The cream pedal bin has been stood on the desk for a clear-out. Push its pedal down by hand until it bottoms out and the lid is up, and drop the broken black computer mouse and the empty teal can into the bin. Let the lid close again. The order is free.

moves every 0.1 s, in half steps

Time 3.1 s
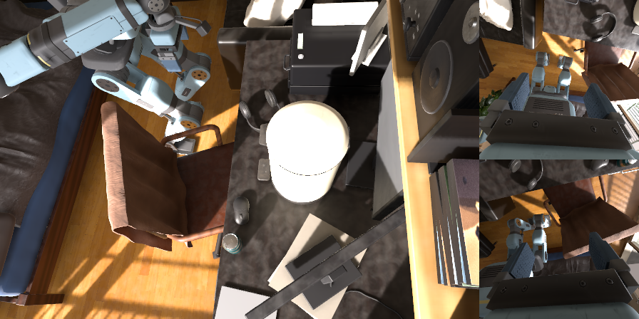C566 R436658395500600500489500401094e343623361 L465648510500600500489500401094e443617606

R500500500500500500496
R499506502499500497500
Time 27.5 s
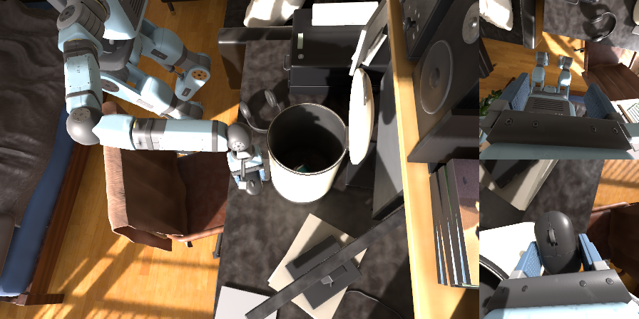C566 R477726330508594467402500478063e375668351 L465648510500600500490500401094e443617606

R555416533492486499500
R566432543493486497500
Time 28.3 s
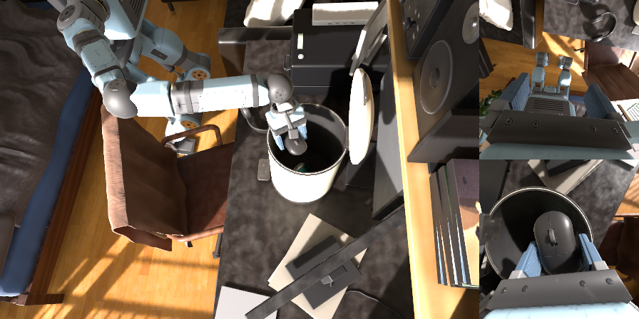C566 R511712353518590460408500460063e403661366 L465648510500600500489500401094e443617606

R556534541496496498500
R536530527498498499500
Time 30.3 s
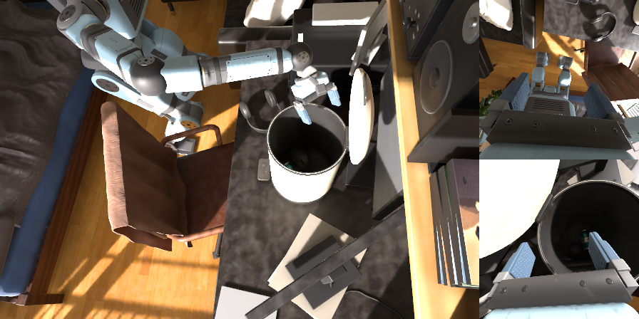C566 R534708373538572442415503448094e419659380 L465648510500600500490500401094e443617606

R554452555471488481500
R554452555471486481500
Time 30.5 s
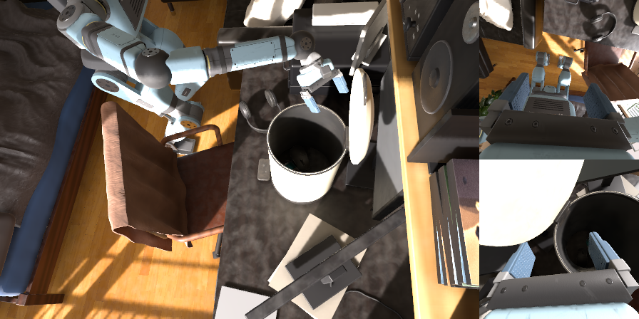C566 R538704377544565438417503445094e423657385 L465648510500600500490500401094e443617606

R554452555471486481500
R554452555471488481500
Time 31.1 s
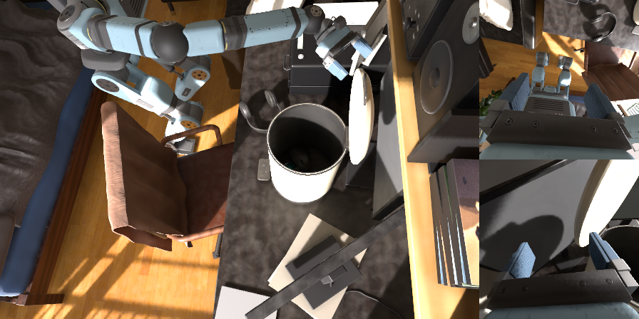C566 R557687395564530429426500433094e434654403 L465648510500600500490500401094e443617606

R570468516476488485500
R573480489482492487500
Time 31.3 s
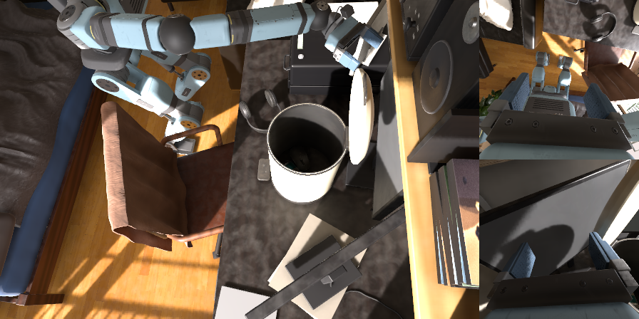C566 R566682399570517430430497429094e438656410 L465648510500600500490500401094e443617606

R564496465490496493500
R552506453
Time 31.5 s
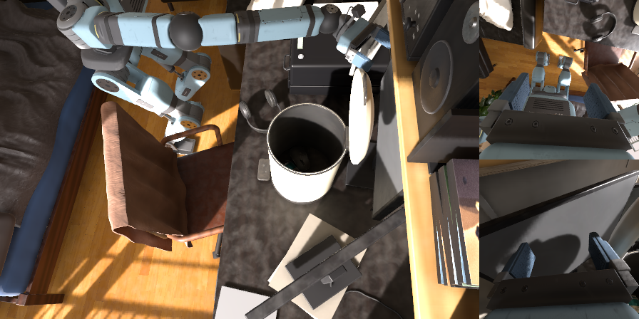C566 R572681397571512431431496428094e442662418 L465648510500600500490500401094e443617606

R525508454
R487506470
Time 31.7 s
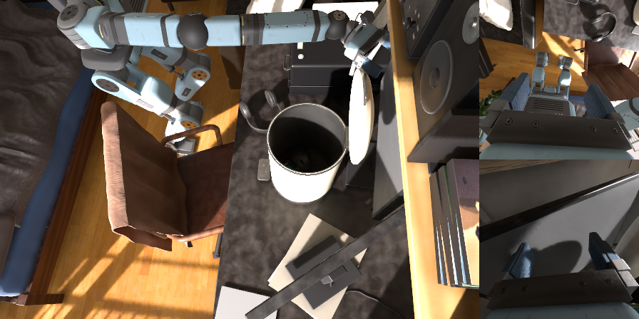C566 R577682391572511431431496428094e444668423 L466648510500600500489500401094e443617606

R455500482
R434498495
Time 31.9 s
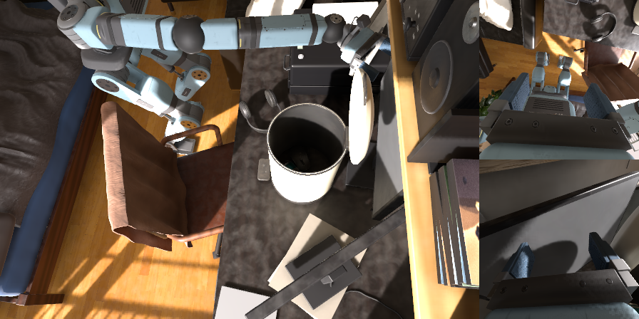C566 R573682389572511431431496428093e441662414 L466648510500600500490500401094e443617606

R425498515
R424498532
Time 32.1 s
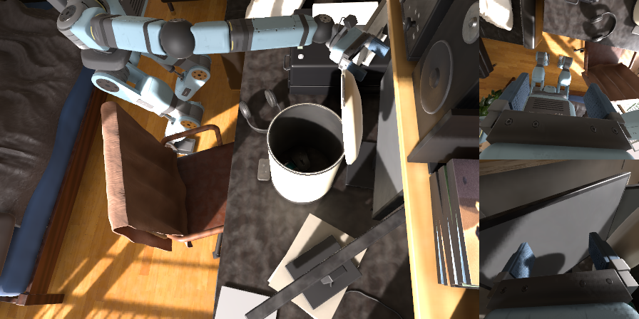C566 R565682391572511431431496428093e435656405 L465648510500600500490500401094e443617606

R428494553
R434488569
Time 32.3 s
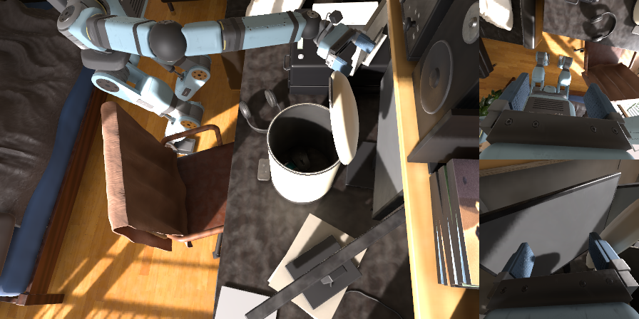C566 R556681396572511431431496428094e431650400 L465648509500600500490500401094e443617606

R432480573
R423478564
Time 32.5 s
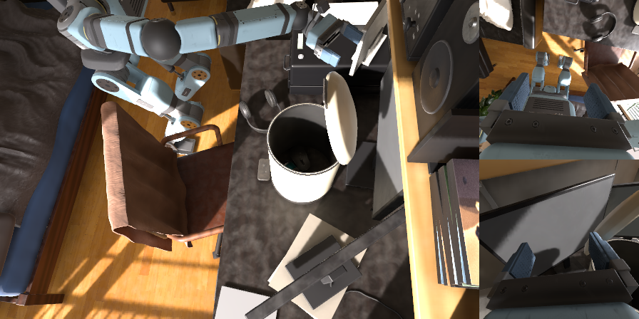C566 R549679405572511431431496428094e428646397 L465648510500600500489500401094e443617606

R422478553
R428482542
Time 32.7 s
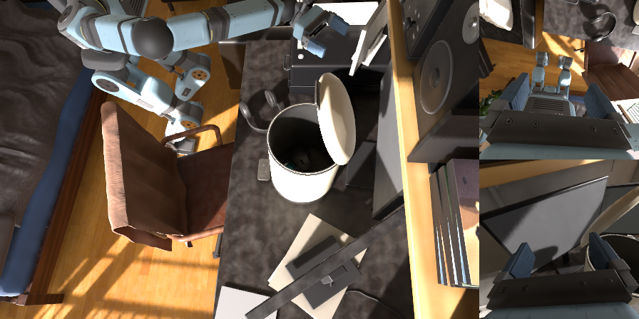C566 R540677411572511431431496427094e424642394 L465648510500600500490500401094e443617606

R446486533
R464492521
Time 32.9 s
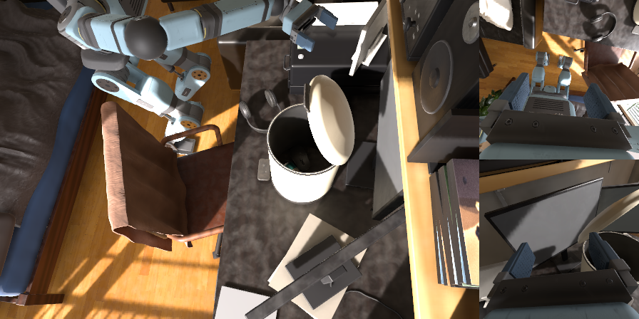C566 R535675414572511431431496427094e422639392 L465648510500600500490500401094e443617606

R482496512
hold
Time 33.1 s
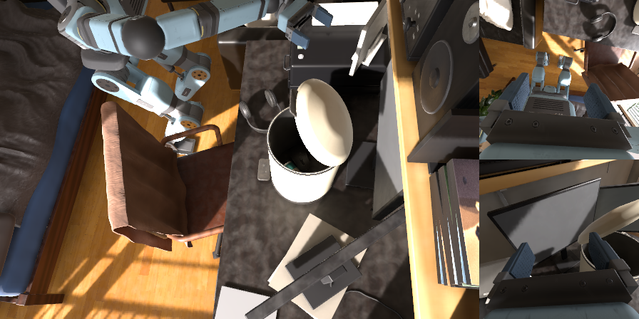C566 R531674416572511431431496428094e421638392 L465648510500600500490500401094e443617606

hold
hold
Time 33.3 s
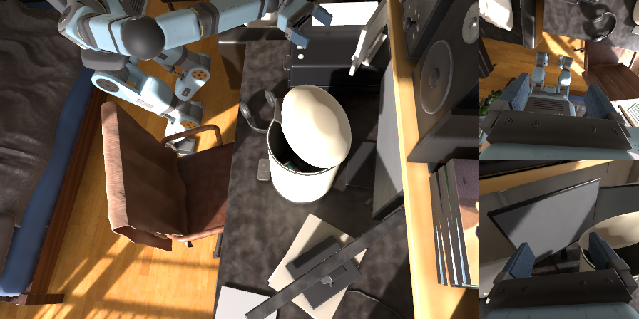C566 R531674416572511431431496428094e421638392 L465648510500600500490500401094e443617606

hold
hold
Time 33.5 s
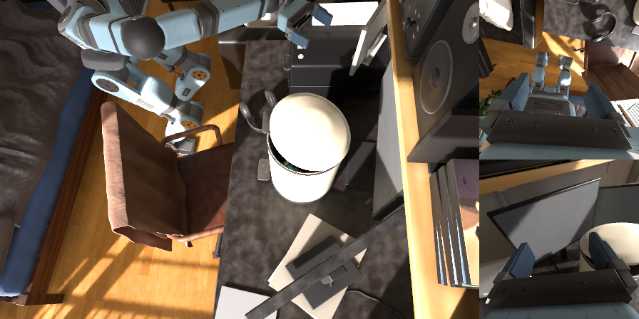C566 R531674416572511431431496428094e421638392 L465648510500600500490500401094e443617606

hold
hold
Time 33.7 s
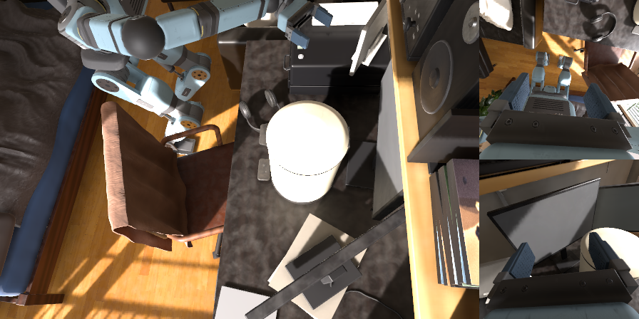C566 R531674416571511431431496428094e421638392 L465648510500600500490500401094e443617606

hold
hold
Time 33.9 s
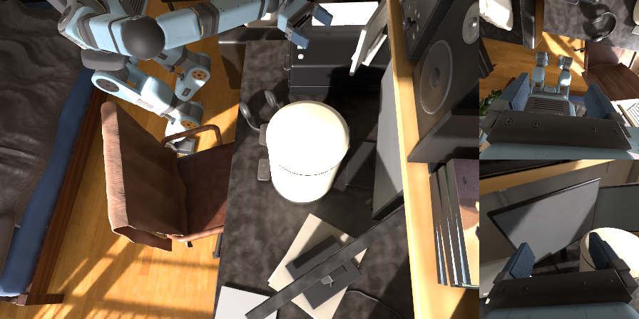C566 R531674416571511431431496428094e421638392 L465648510500600500490500401094e443617606

hold
hold
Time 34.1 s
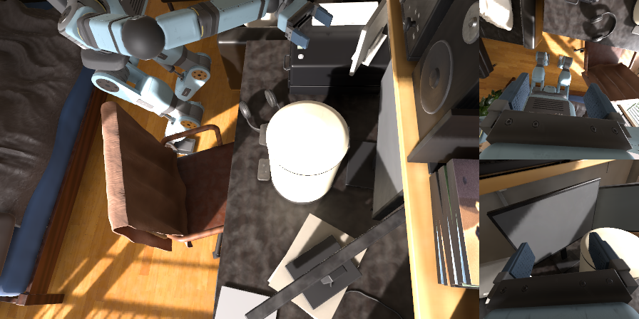C566 R531674416571511431431496428094e421638392 L465648510500600500490500401094e443617606

hold
hold
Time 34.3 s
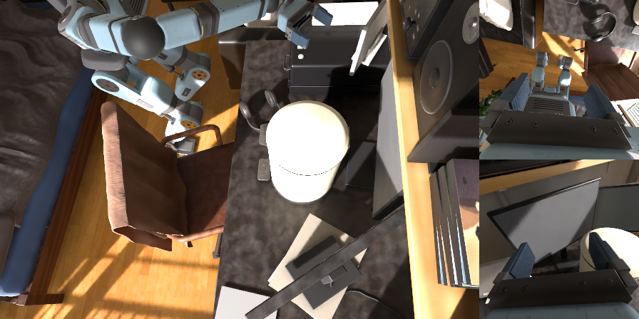C566 R531674416571511431431496428094e421638392 L465648510500600500490500401094e443617606

hold
hold
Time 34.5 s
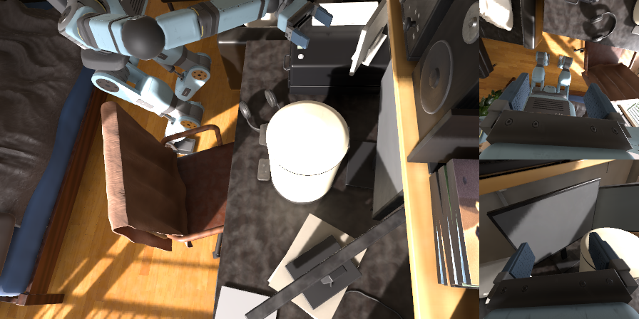C566 R531674416571511431431496428094e421638392 L465648510500600500490500401094e443617606

done
